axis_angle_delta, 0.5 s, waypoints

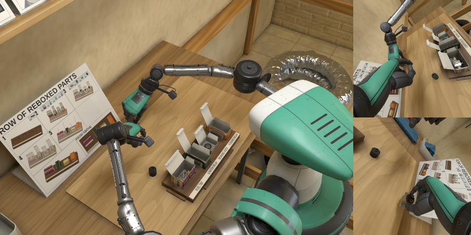R 669 -8 952, 21 3 -98, 9 99 5, 14, tips 15 27 125, 16 67 125, 6 44 66, -10 42 59, -22 41 53. L 531 157 1051, 1 0 -100, -32 95 -1, 0, tips 33 -78 94, 29 -110 121, 6 -40 64, -10 -37 59, -22 -38 54. Base. Camera 1 706 2009, 37 -57 -73, -83 -55 0

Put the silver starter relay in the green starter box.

right position: -0.4 0.0 1.3; rotation: -0.06 -0.02 -1.00 3.8; gripper: 0.0; thumb: 0.0 0.8 -0.2; index: 0.1 -0.7 -0.2; middle: 0.0 0.1 -0.3; ring: 0.0 0.0 -0.1; little: 0.0 0.1 -0.2
left position: 0.0 0.0 0.0; thumb: 0.0 0.0 0.0; index: -0.1 0.0 0.0; middle: 0.0 0.1 0.0; ring: 0.0 0.0 0.0; little: 0.0 0.0 0.0
base: 0.0 0.0 0.0
